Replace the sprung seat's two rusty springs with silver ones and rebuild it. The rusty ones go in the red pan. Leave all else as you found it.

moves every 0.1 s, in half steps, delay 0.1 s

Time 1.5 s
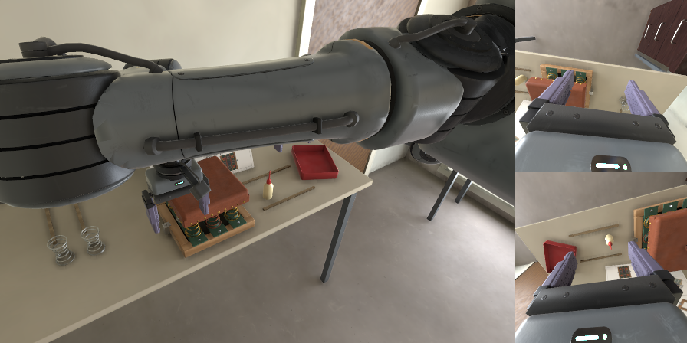C539 R531632446500600500415500448094e611605418 L465629368500600500415500448094e464533300

hold
L500500500500502500500
L503498503500508500500
L506496505500518500500
L509494508499530502500
L512492510500542503500
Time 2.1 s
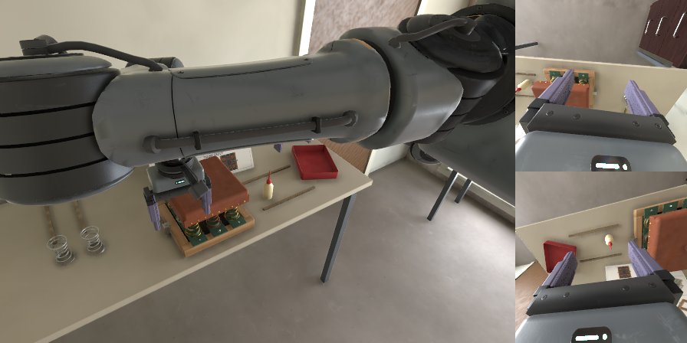C539 R531632446500600500415500448094e611605418 L466628369500600500408500460094e464532301

L517490514500554503500
L518488516499564504500
L520488517496570505500e493484523
L522486514496576505500e493480526
L521484515496582505500e493486520
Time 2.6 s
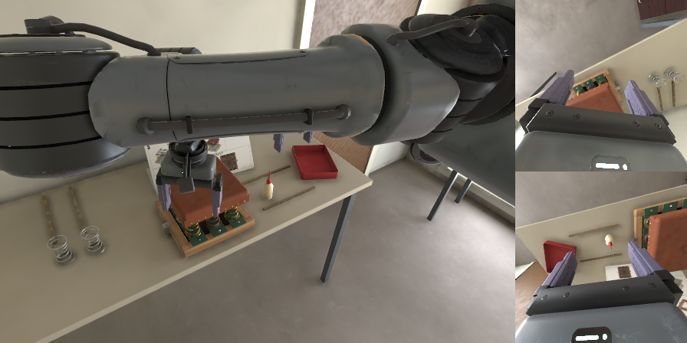C539 R531632446500600500415500448094e611605418 L471625373496600500403496522094e462530306

L522484511495584506500e494486519
L522484511495584506500e496482526
L519484511493582505500e496482526
L518484507493578505500e499488523
L516486506492572506500e496486517
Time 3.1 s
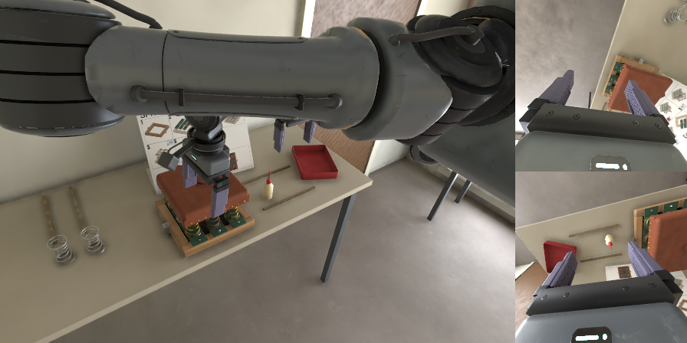C539 R531632446500600500415500448094e611606418 L477620376490599500448495585094e461525312

L515488505492564506500e496486517
L513490503493556505500e498486517
L509492502495546503500
L506492502496534502500
L504494501496522502500
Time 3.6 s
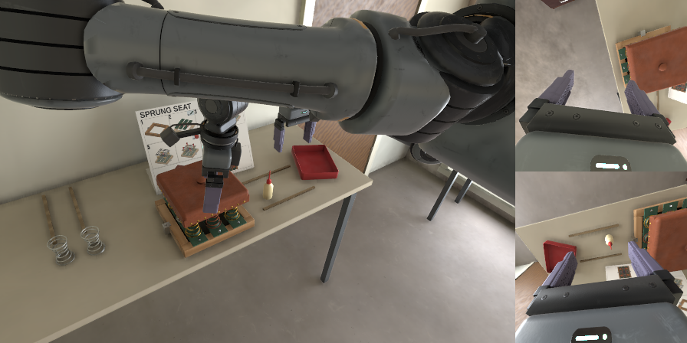C539 R531632446500600500415500448094e611605418 L480618377486599500495499600094e460523316

L502498501499512502500
hold
hold
hold
B503501498
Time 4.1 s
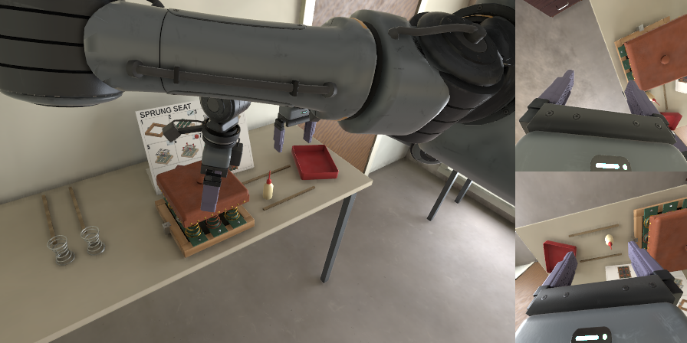C539 R531632446500600500415500448094e611605418 L480617377485599500501500600094e460522317

B513503490
B528506478
B542508468
B551509462
B554510460
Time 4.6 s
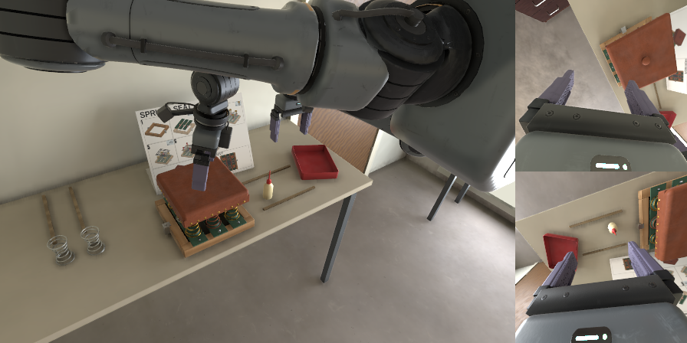C539 R528632465500600500410500456094e606605430 L471617401485599502510500600094e446522343

B551510462
B543508467
B531506476
B515503488
hold
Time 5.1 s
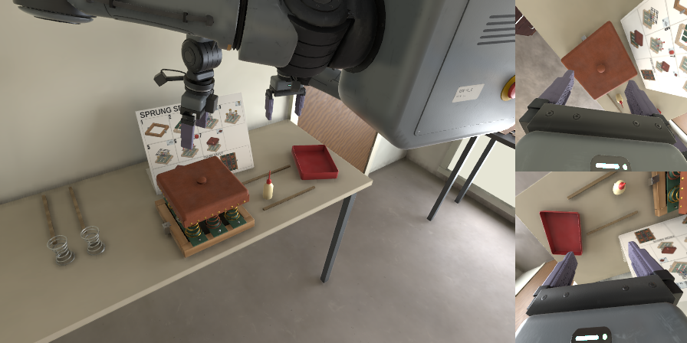C539 R526631489500600500406500466094e600605445 L463617431485599503520500598094e432522376

hold
hold
hold
hold
hold
R500504500 L500504500
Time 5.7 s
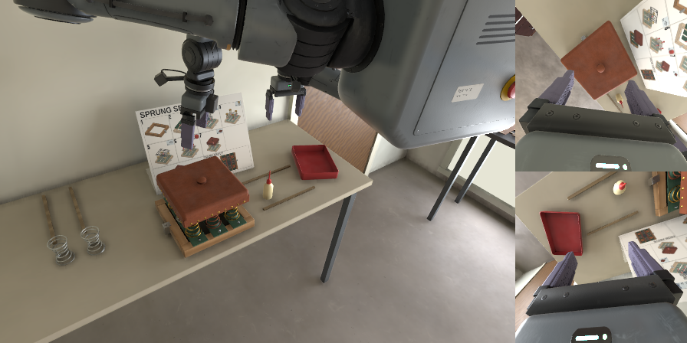C539 R527632487500600500406500466094e600605445 L464617430485599503520500598094e432522375

R500518500e500518500 L500518500e500518500
R500534500e500536500 L500534500e500534500
R501544498e500544500 L501544498e500544500
R500550500e502544497 L500550500e501546503
R500550500e501542498 L500550500e499544502
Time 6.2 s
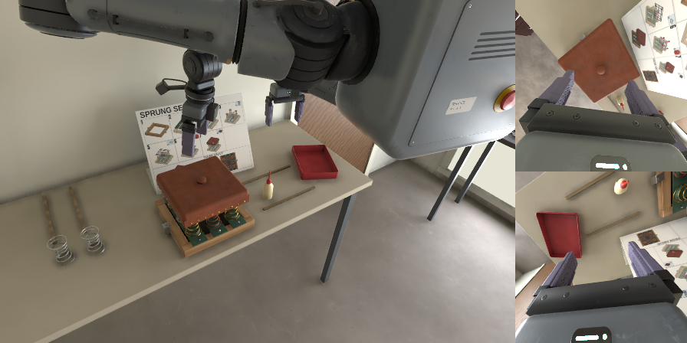C539 R527640487500600500406500466094e600614444 L464626430485599503520500598094e432531375

R500544500e500540500 L500544500e500542500
R499538502e500540500 L500538500e500540500
R500538500e500540500 L500538500e500540500
R500536500e500540500 L500536500e501538498
R500526500e498538503 L498526499e500534496
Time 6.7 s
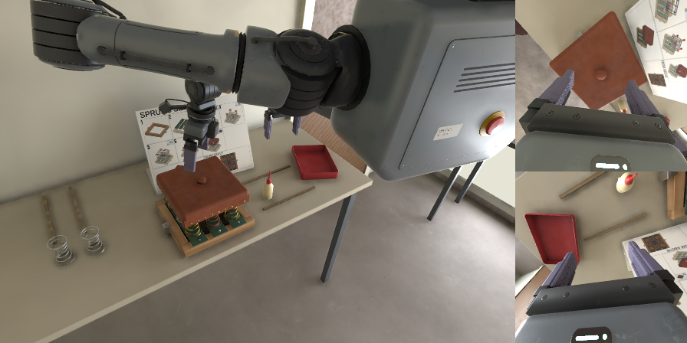C539 R527652487500600500406500466094e600625444 L464638430485599503520500598094e432543375

R500510500e498520503 Le500520496
Re499504502 L500502500
hold
hold
hold
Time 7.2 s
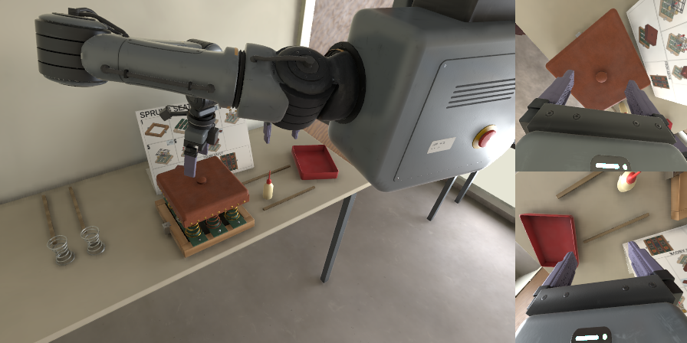C539 R527654488500600500406500466094e600628445 L463640430485599503520500598094e432545375

L505512503500500500460
L510526503500500500460
L510540503500500500460
L508552502
L504552500500500500462
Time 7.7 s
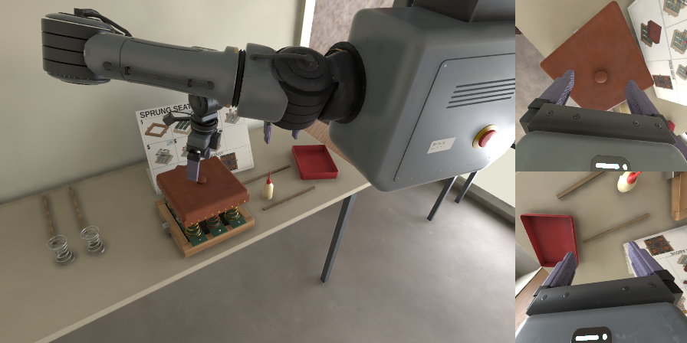C539 R527654488500600500406500466094e600628445 L465647430485599503520500598080e432548380

L500542500e499526513
L500532500e498526499
L500524500e499520502
L500512500
hold
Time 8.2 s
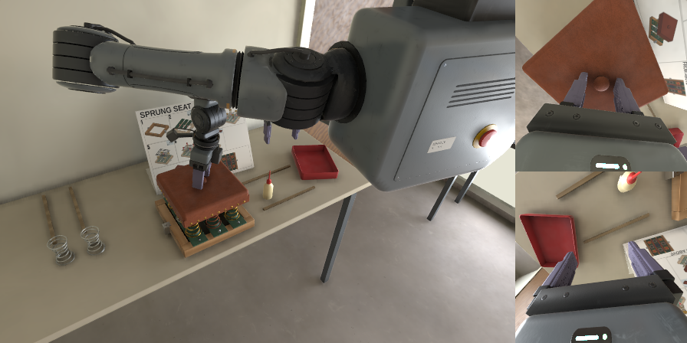C539 R527654487500600500406500466094e600628445 L466656430485599503520500598049e432553381

hold
L501502498500500500467
hold
hold
hold
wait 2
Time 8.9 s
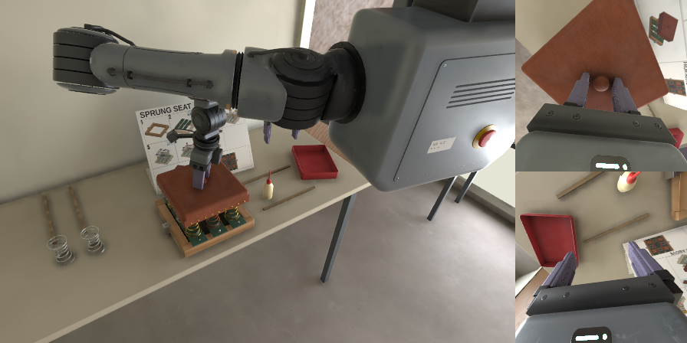C539 R527654488500600500406500466094e600628445 L466656430485599503520500598029e432553382

hold
hold
hold
hold
hold
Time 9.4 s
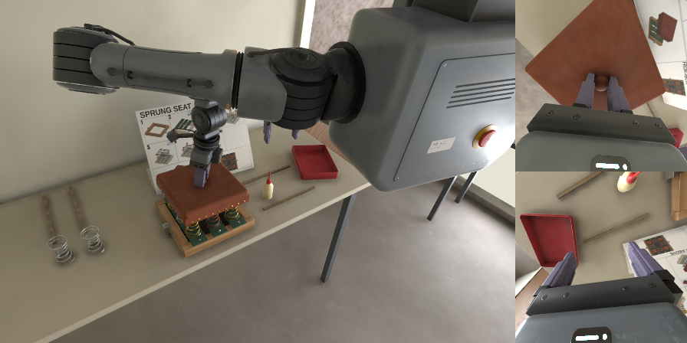C539 R527654488500600500406500466094e600628445 L466656430485599503520500598027e432553382

R516504495502502501500 L500488500
R535506490503504502500 L500468500
R563512483505508503500 L496440502
R583514478509510505500 L483418506
R598518473510512506500 L452440512
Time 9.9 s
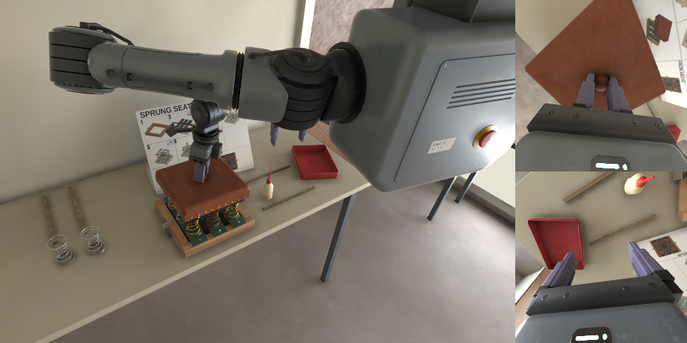C539 R537656485498600504405499470094e615634441 L465647431486599503520500598026e432550376

R599520471510512506500 L420472519
R598518473509512505500 L401490517
R600518474509512505500 L395496512
R602518475510512506500 L395498496
R603518473510512506500 L397498479
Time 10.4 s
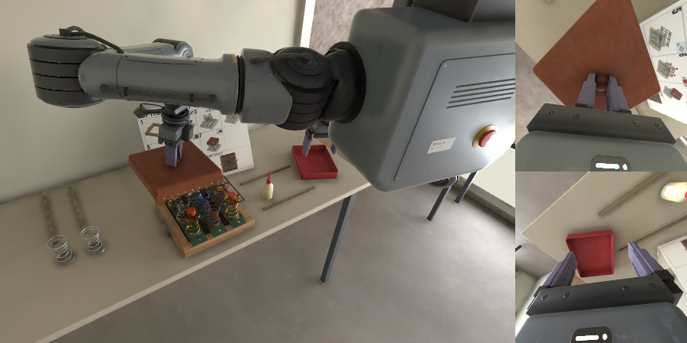C539 R565661477493599514402496481094e647637430 L441642434486599503521500598023e432552364

R601518472509512505500e619474452 L401498465
R600518474509512505500e615464448 L405498458
R600518474511512504500e607458432 L405500458
R598518473511512504500e593454417 L403502464
R590516475509510505500e563456397 L410508493
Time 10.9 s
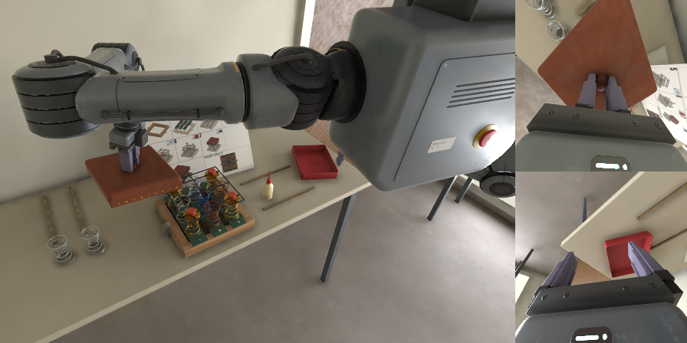C539 R594666469490596525401491492094e677628411 L414642424486599503520500598022e434556352

R581514479509510505500e509470363 L419514525
R563512485507508504500e458488355 L431518548
R543510490505506503500e417498370 L448518560
R530508496504504500500e399500390 L457522572
R517506498e432496437 L460534579
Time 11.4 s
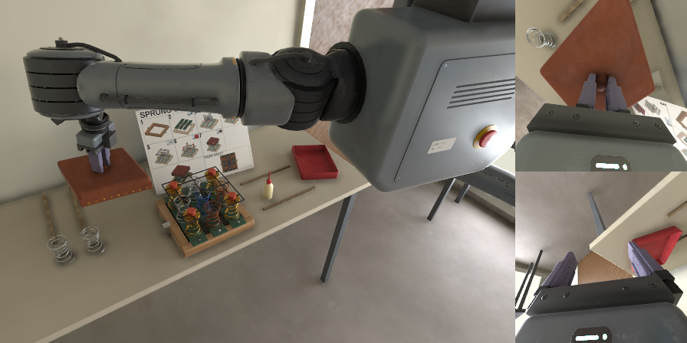C539 R612668465487594532401487499094e663624374 L395647433486599503520500598022e432553371

Re480496482 L463548578
R503502502 L474570563
L483586546
L494594522
L505590512
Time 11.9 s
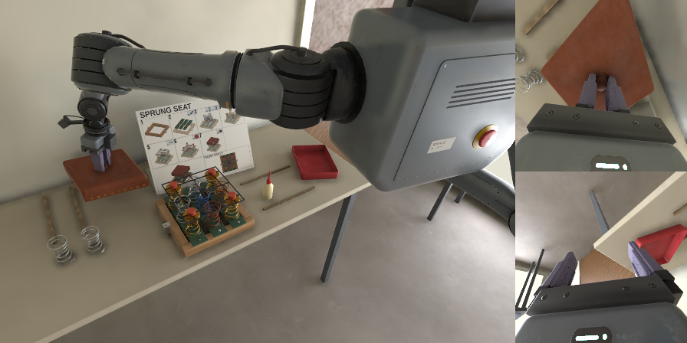C539 R613669464488594532401488499094e658623370 L387666450486599503520500598021e435562396

L505572503
L502548501
L500530500
L500520500
hold
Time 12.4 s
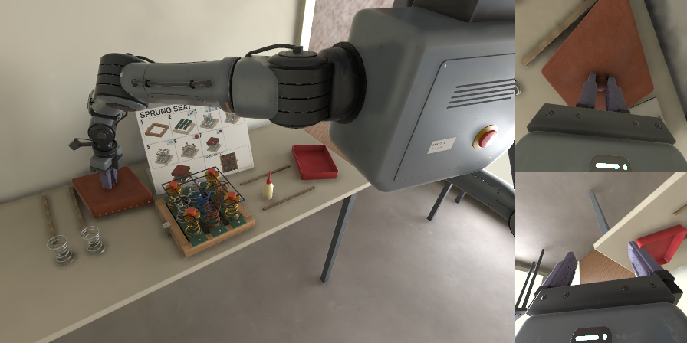C539 R613669464488594532401488499094e658623370 L388682450486599503520500598021e438570401

hold
L501504498500500500519
R500500500 L501506498
hold
hold
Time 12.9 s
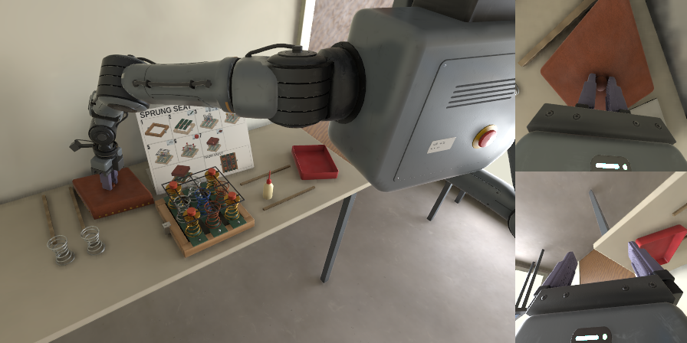C539 R613669464488594532401488499094e658624370 L388682451486599503520500598036e438571401

hold
hold
hold
L500488500
L501470498
L505446498
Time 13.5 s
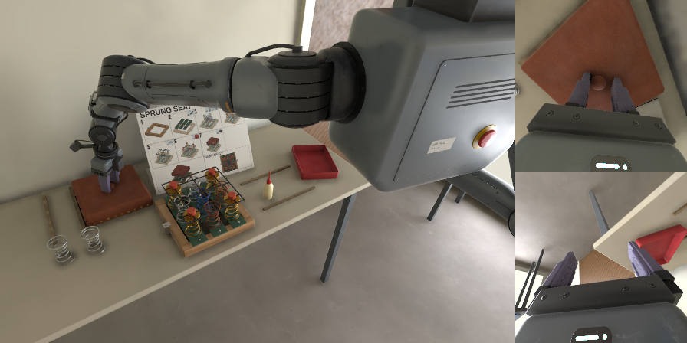C539 R613669464488594532401488499094e658624370 L388680450486599503520500598040e437569400

L514430496
L534430492
L559440485498500496500e487454446
Re518500513 L579458478498500495500
Re521502516 L592474476499500493500
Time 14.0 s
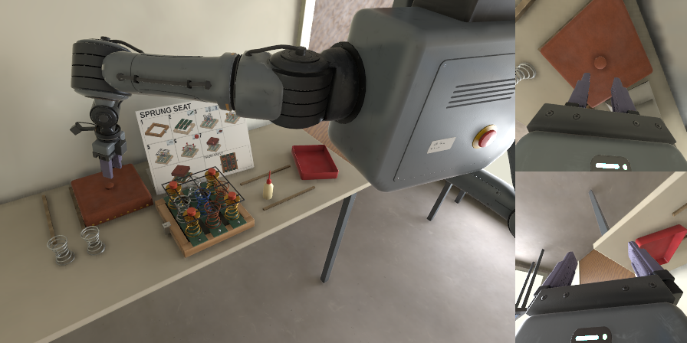C539 R613669464488594532401488499094e657623370 L398663448487599503520500598040e433557385

L600484474498500492500
L602486475497500494500
L599486475498500495500
L600488474499500493500
L600488474498500492500
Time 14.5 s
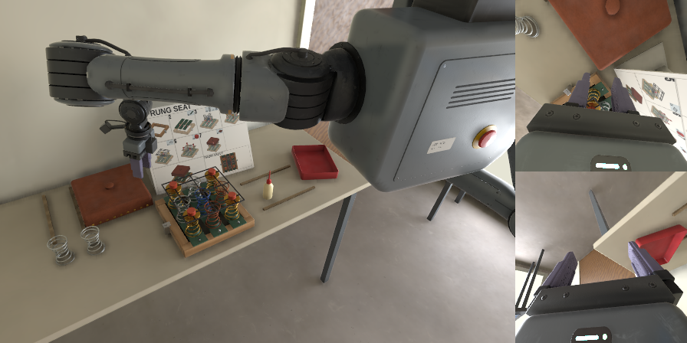C539 R613669464488594532401488499094e659624371 L426658441492600502520500598040e432556373

L599488475497500494500e500494488
L599488475498500495500e501494494
L599488475498500495500e500496496
Re523500513 L595488473498500492500e501498503
L588488479
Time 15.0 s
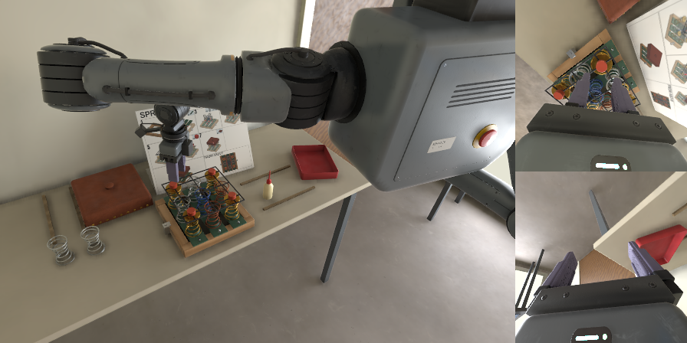C539 R613669464488594532401488499094e659624371 L453655433497600501521500598040e432555372

L566492485500500496500
L539494488
L519496495
L506500501498500499500
hold
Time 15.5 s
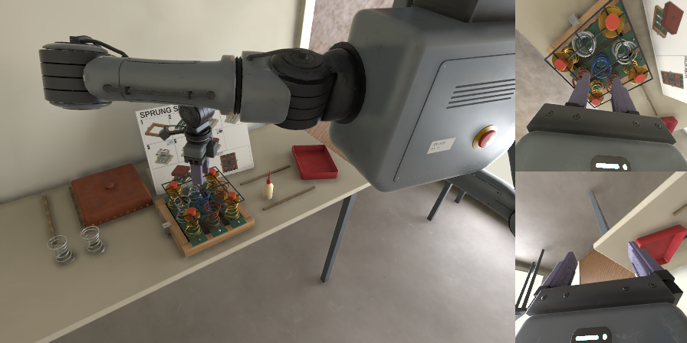C539 R613669464488594532401488499094e659624371 L466653430499600500520500598040e432555373

hold
L500510500
L499524502
L499540502
L499550502
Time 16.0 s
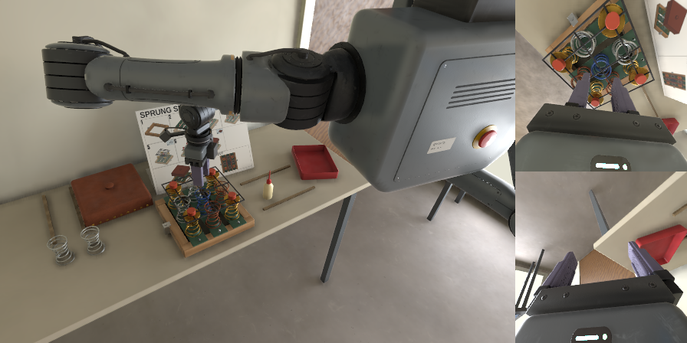C539 R613669464488594532401488499094e659624371 L466657431500600500520500598040e432556375

L498548499
L498540499
L500528500
L500520500
L500510500
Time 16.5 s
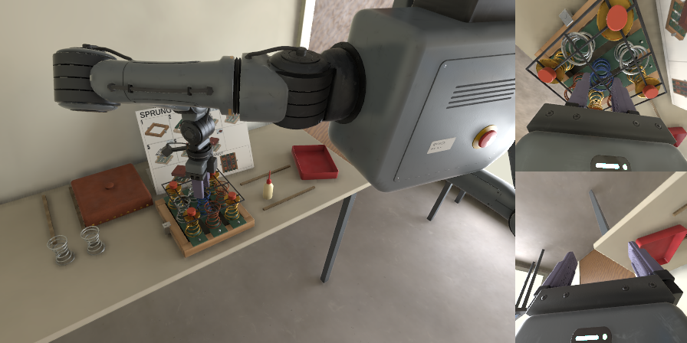C539 R613669464488594532401488499094e659624371 L466667431500600500520500598040e432560378

hold
L500506500500500500460
hold
hold
hold
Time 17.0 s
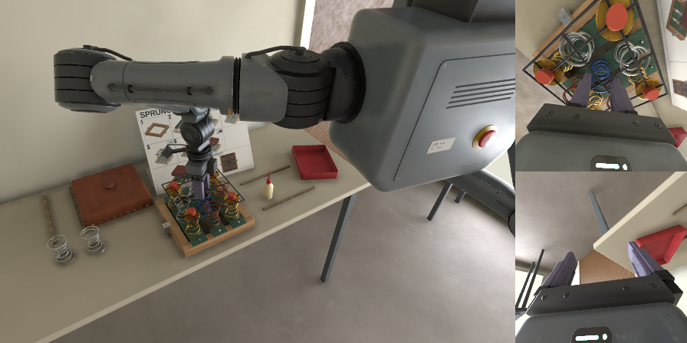C539 R613669464488594532401488499094e659624371 L466668431500600500520500598032e432560378

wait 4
L501494498
L501480498
L499454502
L498434503
L497424501e498472478
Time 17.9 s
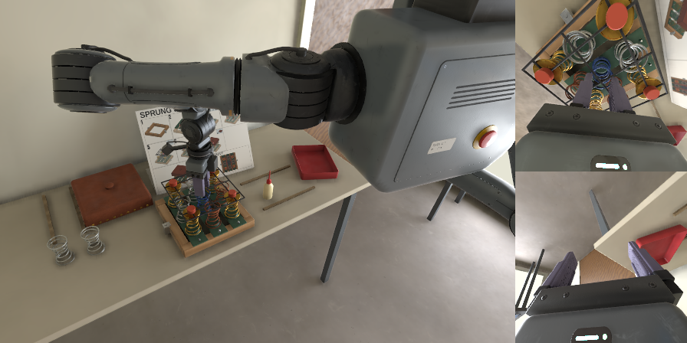C539 R613669464488594532401488499094e659624371 L466661431500600500520500598032e432557375

Re512498507 L500428500
L499446502
L502468501
L498482499
hold
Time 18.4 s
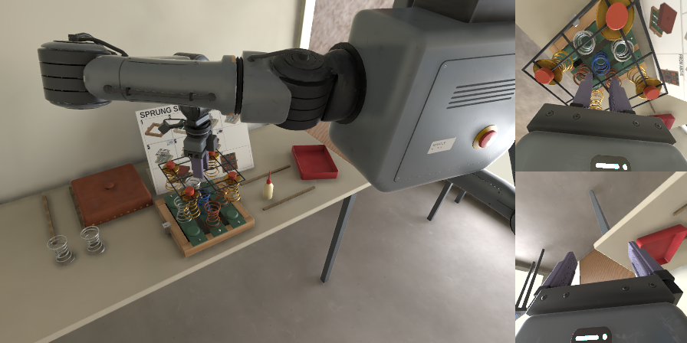C539 R613669464488594532401488499094e659624371 L466647430500600500520500598032e432554372

hold
hold
hold
L484496505
L463494509
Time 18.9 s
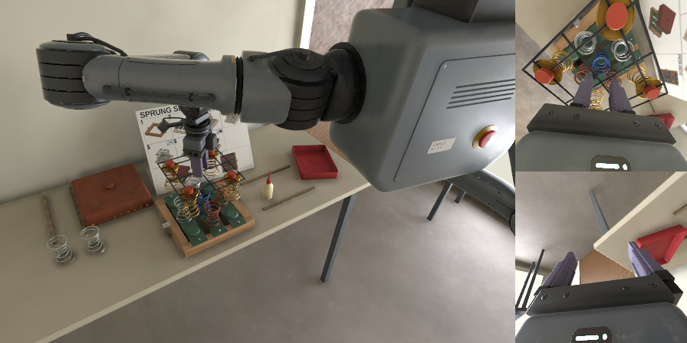C539 R613669464488594532401488499094e659624371 L465647431500600500520500598032e432554371

L435490514
L411488516
L397488508
L394490497
L393494481
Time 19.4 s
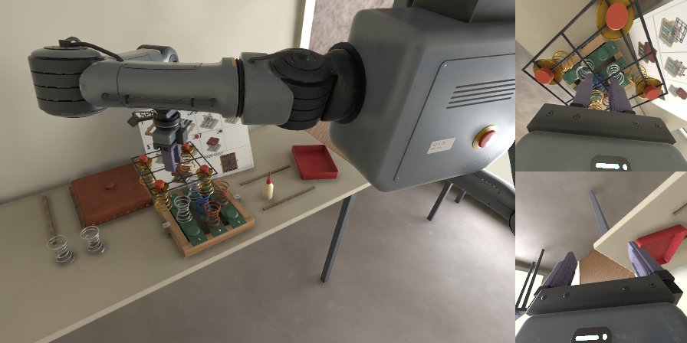C539 R613669464488594532401488499094e659624371 L441645433500600500521500598032e432554365

L396496469
L402498458
L404500455
L402504470
L401506497e496492528
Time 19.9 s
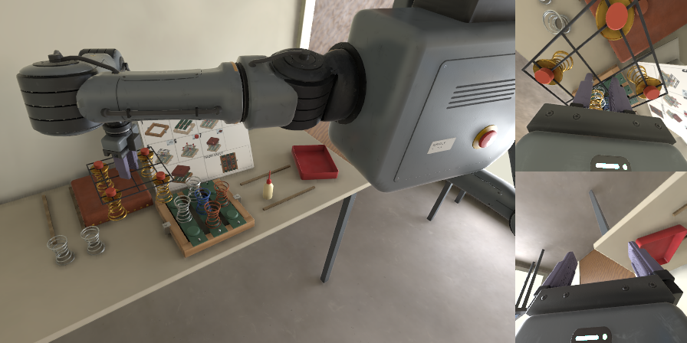C539 R613669464488594532401488499094e659624371 L413647423500600500520500598032e433556357

Re511500509 L414508539e491484573
Re529502518 L427512572e493486606
L441514593e501494625
L447516594e511504630
L455528585
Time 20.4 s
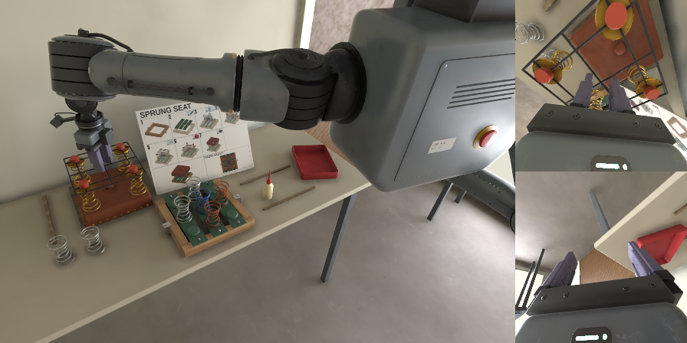C539 R613669464488594532401488499094e658624370 L393651440501600500520500598032e433554385

L469544572
L485550542
L494546515
L497534501
L502522501
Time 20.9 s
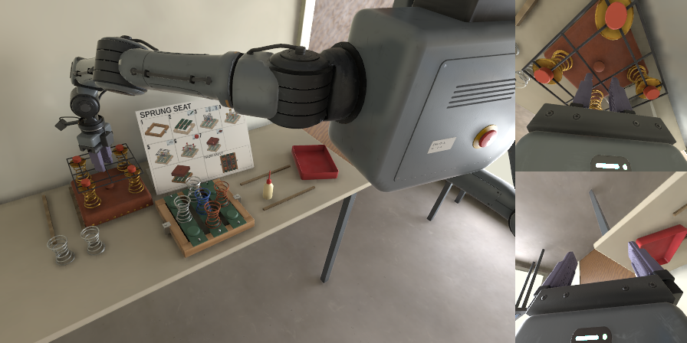C539 R613669464488594532401488499094e658624370 L388664450500600500520500598032e438563403

L501508503
hold
hold
hold
L500504500500500500510
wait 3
